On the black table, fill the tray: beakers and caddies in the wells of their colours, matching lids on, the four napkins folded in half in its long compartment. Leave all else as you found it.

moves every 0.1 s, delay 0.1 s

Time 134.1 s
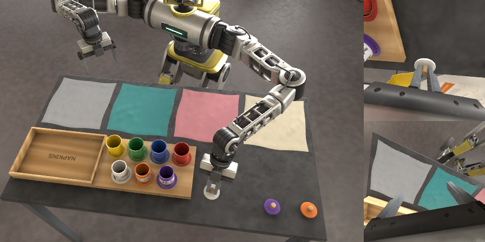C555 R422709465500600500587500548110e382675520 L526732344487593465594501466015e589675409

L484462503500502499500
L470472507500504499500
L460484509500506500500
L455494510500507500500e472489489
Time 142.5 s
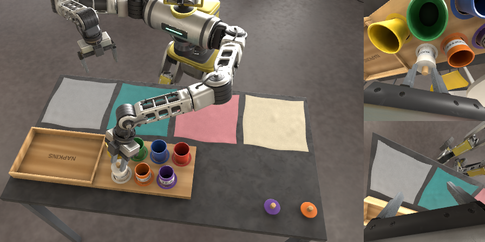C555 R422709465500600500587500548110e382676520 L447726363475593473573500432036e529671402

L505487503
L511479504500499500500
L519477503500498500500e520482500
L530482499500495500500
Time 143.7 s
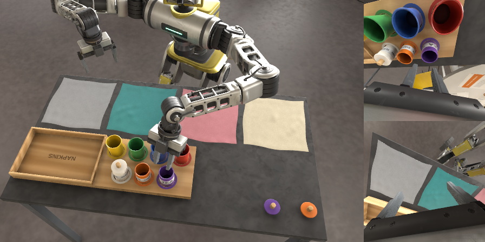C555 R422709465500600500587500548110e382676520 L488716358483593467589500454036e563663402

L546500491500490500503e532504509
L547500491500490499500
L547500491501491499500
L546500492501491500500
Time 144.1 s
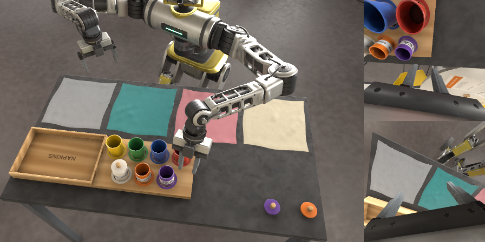C555 R422709465500600500587500548110e382675520 L511716353488593465595500468036e581666407

L546500492500491500503
L546500491500490499500
L546500491500490499500
L547499491500491500500
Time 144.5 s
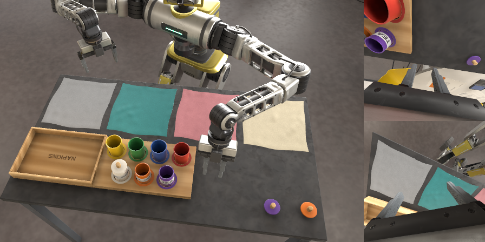C555 R422709465500600500587500548110e382675520 L528716350493593464598500481039e590670411

L547499492500491500500e521507515
L547500492500491500500
L546500491500490499500
L546500491500490499500
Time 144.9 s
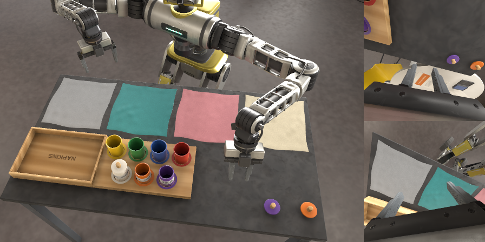C555 R422709465500600500587500548110e382675520 L551716346499593463600500496039e601675418

L546499492499491500500
L547500492499491500500
L547500491500490500500
L546500491500490499500
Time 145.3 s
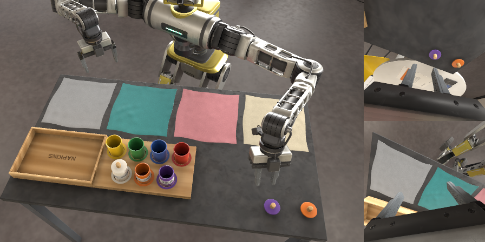C555 R422709465500600500587500548110e382675520 L569716342503593463600500508039e605678422

L546500492500491499500
L546500492500491500500
L546500492500491500500
L545500492500491499500
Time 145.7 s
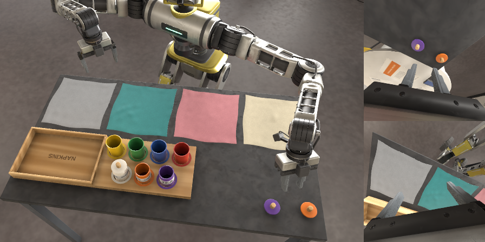C555 R422709465500600500587500548110e382675520 L589716338508593464598500522039e608680425

L542502493499491499500
L534507493499493500500
L525514494500495500500
L514520494500497499500
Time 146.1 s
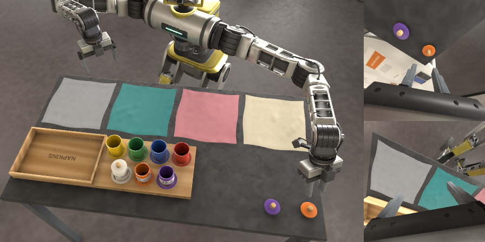C555 R422709465500600500587500548110e382675520 L605718335512593465594500533039e608681425

L507524495
L503525496
L502526496
L502526496
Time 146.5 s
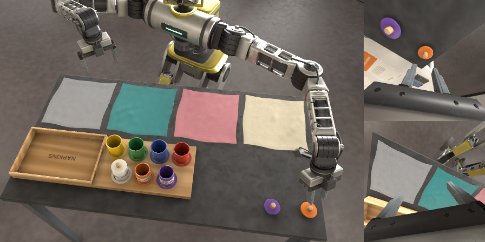C555 R422709465500600500587500548110e382675520 L608728333514593465594499535039e607682424

L502526496e497499497
L501525496e496499496
L501524496e495501495
L501520497e495502496
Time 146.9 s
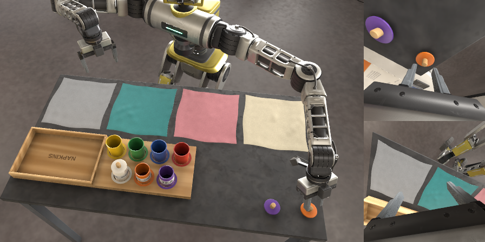C555 R422709465500600500587500548110e382675520 L609739331514593465594499535039e606682422

L501513498e497500497
hold
L500501500
hold
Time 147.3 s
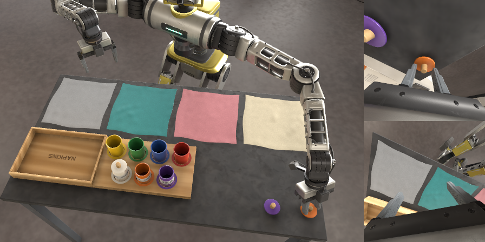C555 R422709465500600500587500548110e382675520 L610744331514593465594499535039e605682421

hold
L500500500500500500488
hold
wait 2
L500500500500500500487
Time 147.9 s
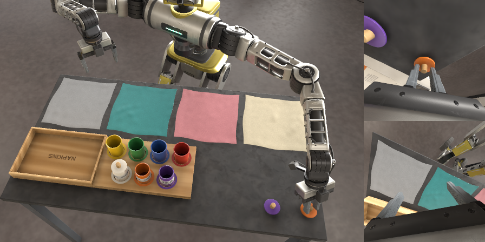C555 R422709465500600500587500548110e382675520 L610744331514593465594499535027e605682421

hold
hold
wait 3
L500500500500500500492
L500500500500500500492
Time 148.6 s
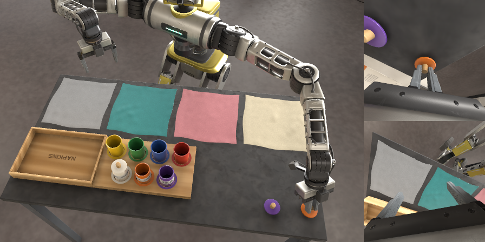C555 R422709465500600500587500548110e382675520 L610744331514593465594499535015e605682421

L500500500500500500493
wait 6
L500493500
L500484500
L499474500
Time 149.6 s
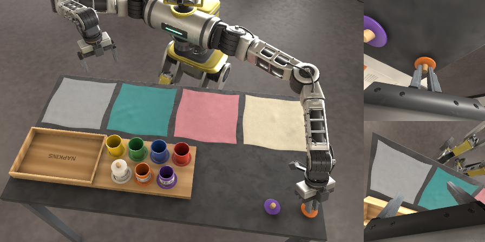C555 R422709465500600500587500548110e382675520 L610742331514593465594500535015e605682422

L499467500
L500460500
L497457501
L483462503500503500500
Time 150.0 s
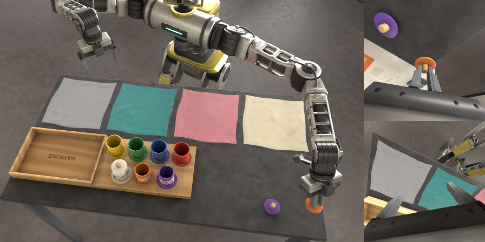C555 R422709465500600500587500548110e382675520 L609729331514593465594500535015e605680422

L470471505500507500500
L460484507500509500500
L455495508500510500500
L453500509501511500500
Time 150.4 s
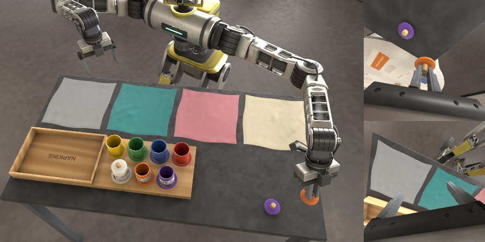C555 R422709465500600500587500548110e382675520 L595716333510592463597500525015e606679423

L452500509501511501500
L452500509500511501500e496495496
L452501509500511501500e494492494
L452500509500511500500
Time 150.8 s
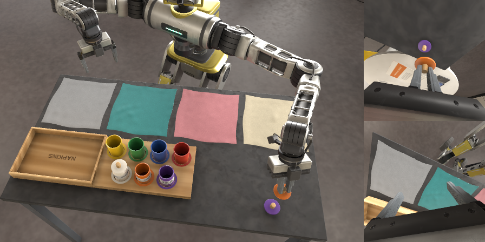C555 R422709465500600500587500548110e382675520 L577716337505593462599500511015e605678422

L452500509500510500500
L452500509500510501500
L452500509501511501500
L452500509501511500500
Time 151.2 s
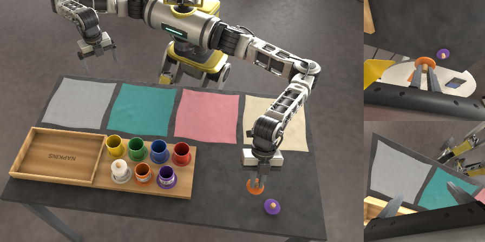C555 R422709465500600500587500548110e382676520 L557716341498592462600500495015e601675418

L452499509500511500500
L453500509500511500500e482489488
L453500509500510501500e480487488
L452499509500510501500
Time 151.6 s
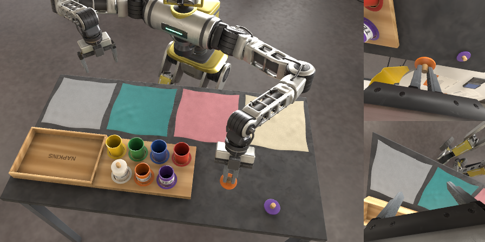C555 R422709465500600500587500548110e382676520 L536716345493593463598499479015e594671413

L452500510500511500500
L453500510500511500500
L453500510500511501500
L452500509500511501500
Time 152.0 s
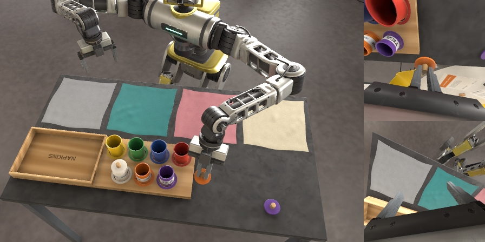C555 R422709465500600500587500548110e382675520 L515716350487593465593500464015e583667408

L452500509500510500500e468492489
L453500509500510500500e468492491
L453499510500511500500e467494492
L453500510500511500500e466497493
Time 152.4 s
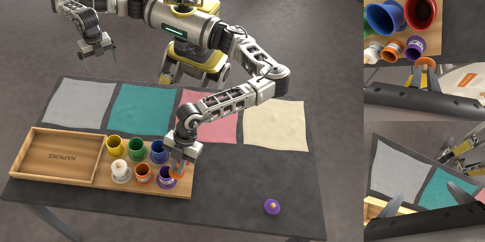C555 R422709465500600500587500548110e382675520 L495716354481593468586500450015e570664403

L454500509500510501500e465498494
L459500508500509501500
L466501507499508501500
L475506506499506500500
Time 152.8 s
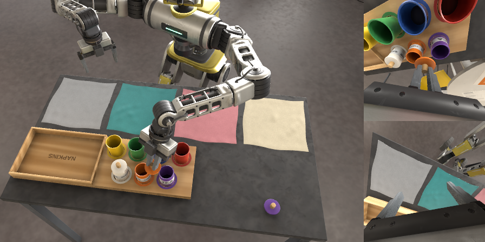C555 R422709465500600500587500548110e382675520 L475716358477593471578500437015e555663401

L484510503500504500500
L492512501
L497510500
L499507501
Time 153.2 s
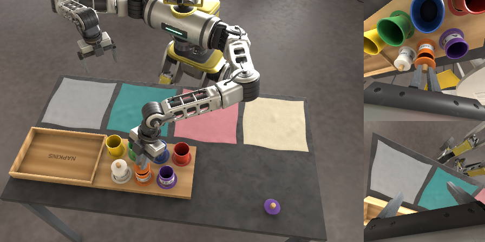C555 R422709465500600500587500548110e382675520 L468720360475593473574500432015e549665400

hold
hold
hold
L501501500
L501503500
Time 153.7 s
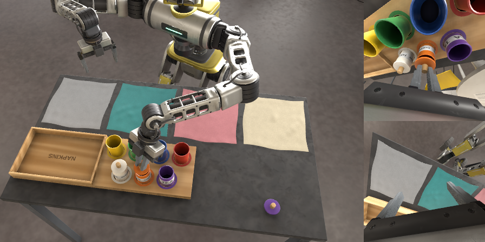C555 R422709465500600500587500548110e382675520 L467722360474593473574500432015e549666400

L500505500
L500505500
L500505500
L500505500
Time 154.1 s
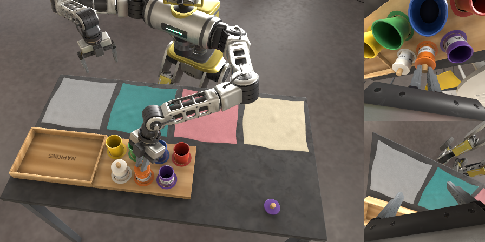C555 R422709465500600500587500548110e382675520 L467724360474593472574500432015e549667400

L500505500
L500505500
hold
hold
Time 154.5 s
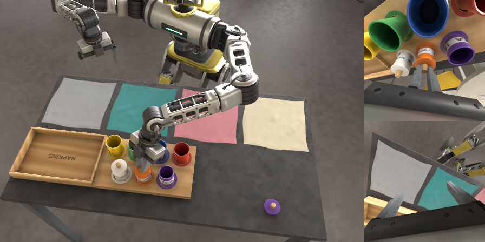C555 R422709465500600500587500548110e382675520 L467725360474593472574500432015e549668399

hold
L501501500500500500521
L501500500
L500499500
hold
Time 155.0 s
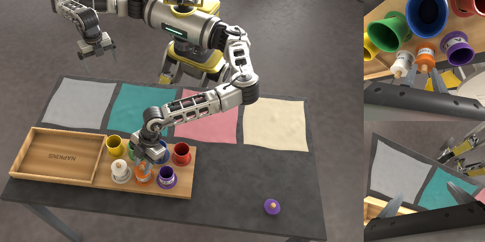C555 R422709465500600500587500548110e382675520 L468726360475593472574500432036e549668399

hold
hold
hold
L502493502
L505486504
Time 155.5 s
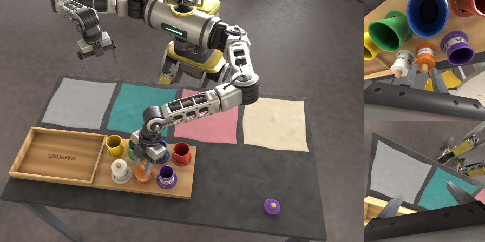C555 R422709465500600500587500548110e382675520 L468725360475593472574500432036e549668399

L513481504500498500500e513487504
L521480503500497500500
L532486499501494500500
L541493493501491500500
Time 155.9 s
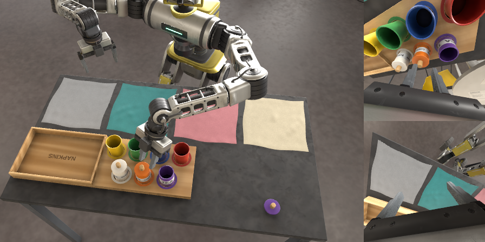C555 R422709465500600500587500548110e382675520 L477717361476593471577500436036e558663401

L546499490500490500500
L546500490500490499500
L546500490500490499500e532502509
L546500490500490500500e531503510
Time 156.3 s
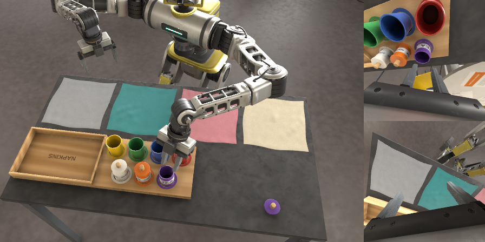C555 R422709465500600500587500548110e382675520 L496716357481593468586500449036e573665404

L546500490500490500500e530505511
L546501490501490499503e527506511
L545500490501490500500e526507512
L546500490500490500500
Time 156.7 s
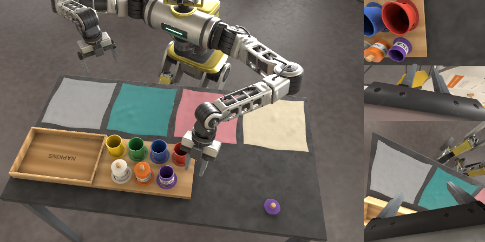C555 R422709465500600500587500548110e382676520 L516716352485593466593501462039e586667409

L546500490500490499500
L546500490500490499500
L546499490500490500500
L546499490500490500500
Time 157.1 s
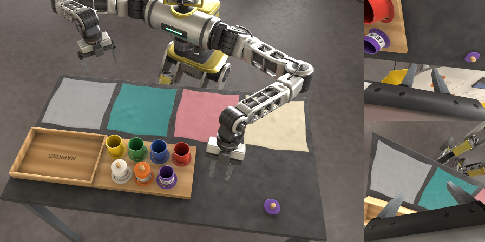C555 R422709465500600500587500548110e382676520 L534716348490593464597500474039e593671413

L546500490500490500500
L546501490500490499500
L546500490500490499500e513505512
L546500490500490499500
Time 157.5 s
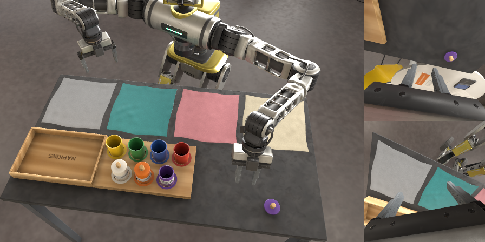C555 R422709465500600500587500548110e382676520 L554716344496593463599500489039e601675418

L545500491500490500500
L542502491500490500500
L534507492500492500500
L525513493500494499500
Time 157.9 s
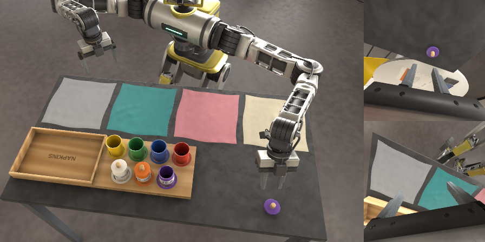C555 R422709465500600500587500548110e382676520 L574718339501593463600500505039e605678422

L515520494
L507524495
L503525495
L501525495
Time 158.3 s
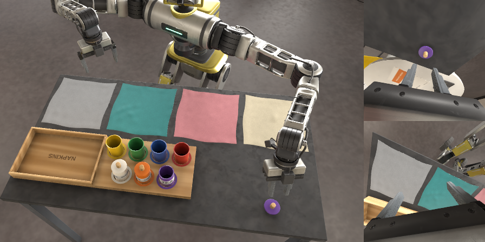C555 R422709465500600500587500548110e382676520 L578726337503593463600500507039e606680423

L500526496
L500526496
L500525496
L500524496
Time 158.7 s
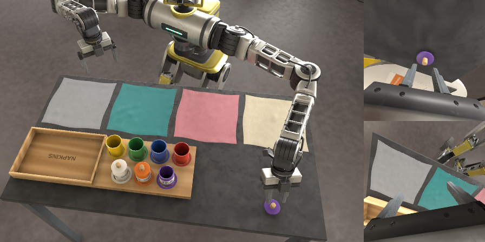C555 R422709465500600500587500548110e382675520 L578737335503593463600499508039e605681421

L500519497e496498497
L500513498
L500506499
hold
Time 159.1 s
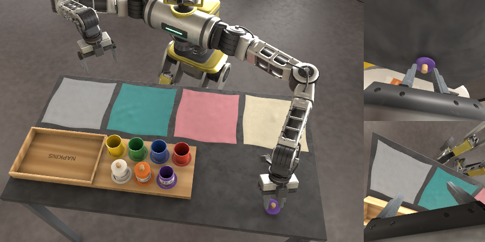C555 R422709465500600500587500548110e382675520 L578745334503593463600499508039e603681420

hold
hold
L500499500500500500488
hold
L500500500
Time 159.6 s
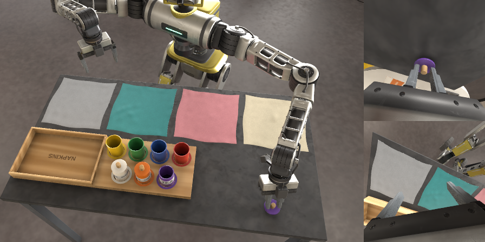C555 R422709465500600500587500548110e382675520 L578744334503593463600500507027e603681420

hold
L500500500500500500487
L500500500
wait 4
L500500500500500500492
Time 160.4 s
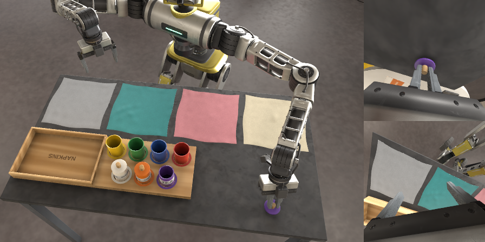C555 R422709465500600500587500548110e382675520 L578744334503593463600500507015e603681420

L500500500500500500492
L500500500500500500493
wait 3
L500493500
L500484500
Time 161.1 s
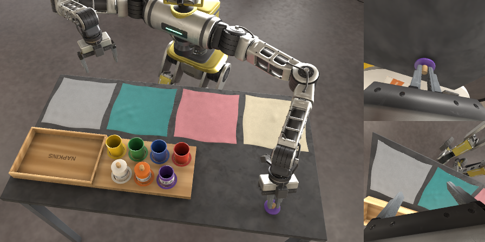C555 R422709465500600500587500548110e382675520 L578744334503593463600500508014e603681420

L500475500
L500468500
L499461500
L495457501
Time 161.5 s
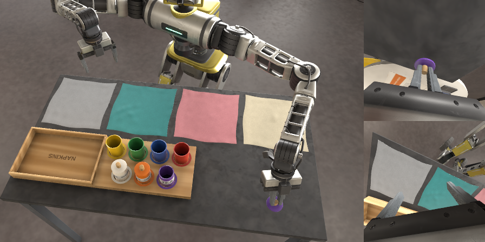C555 R422709465500600500587500548110e382675520 L578732334503593463600500507014e604679421

L483463504500504500500
L470473508500508500500
L460485510500510500500
L455495510500512500500e494492496
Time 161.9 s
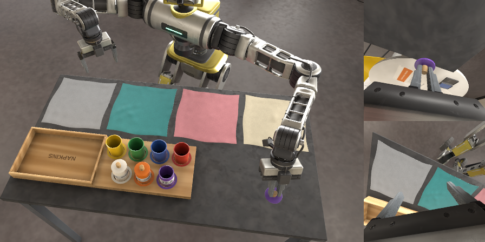C555 R422709465500600500587500548110e382675520 L569718336500593463600500500014e602677419

L453500511500512500500e492491494
L453500511500512501500
L453501512500512501500
L454500512500512500500
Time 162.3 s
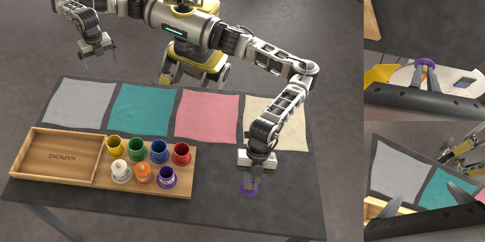C555 R422709465500600500587500548110e382675520 L552718341494593463599500484014e599674417

L454500512500513500500
L453500512500513501500e483490489
L453500511500512501500
L454499511500512500500
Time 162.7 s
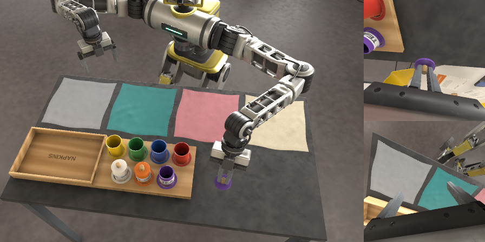C555 R422709465500600500587500548110e382675520 L532718346487593465594500466014e593671413

L454500512500512500500
L454500512500512500500
L454499512500512501500e473492488
L455500512500512501500e474492490
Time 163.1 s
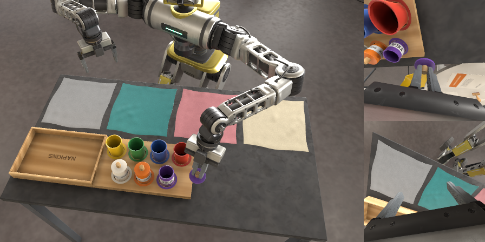C555 R422709465500600500587500548110e382675520 L512718351481593467586500450014e583668407

L458500511500511501500e475495491
L464501509500509500500e476497492
L473504507500507500500e481499494
L481507505500506500500e488501496
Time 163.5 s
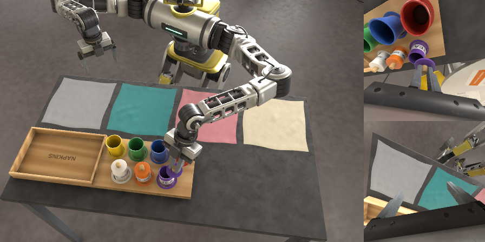C555 R422709465500600500587500548110e382675520 L492718357476593471576500436014e570665403

L490510503
L496510501
L499506500
L500502500
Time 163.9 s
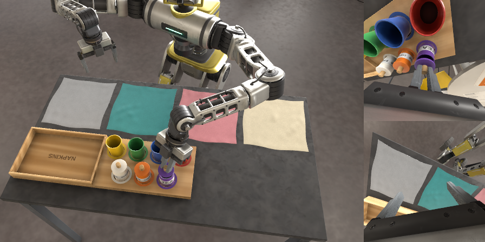C555 R422709465500600500587500548110e382675520 L488722358475593472574500433014e568666402

hold
hold
L500502501
L500504501
L501505500
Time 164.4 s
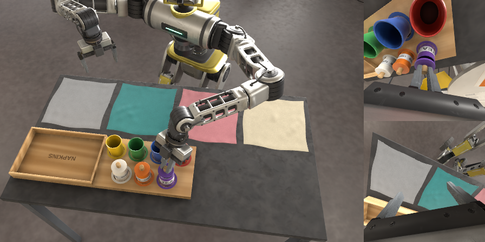C555 R422709465500600500587500548110e382675520 L488723358475593472574500433014e568666402

L501505500
L500505500
L500505500
L500505500
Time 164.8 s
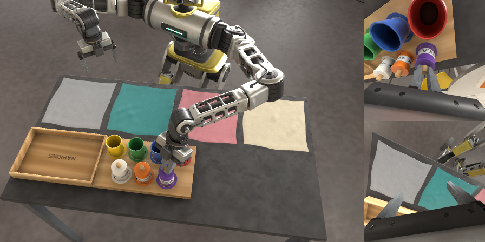C555 R422709465500600500587500548110e382675520 L488725358475593472574500433014e568667402

L500505500
hold
L500503500
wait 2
L500502500500500500522
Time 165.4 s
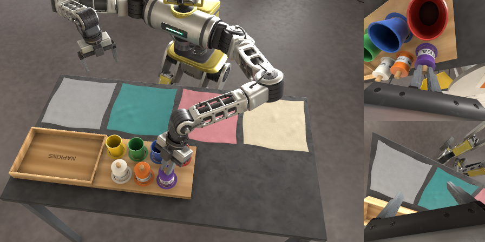C555 R422709465500600500587500548110e382675520 L488726358475593472574500433015e568668402

L500501500
hold
hold
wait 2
R503500497 L501493501
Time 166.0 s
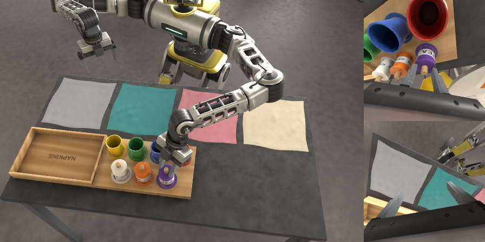C555 R422709465500600500587500548110e382675520 L488726358475593472574500433037e568668402

R507501493 L503485503
R512501488 L504476505
R514501485500500500497e505494481 L505472507500501500500e506488505
R515501485e507492479 L504479506499506499500
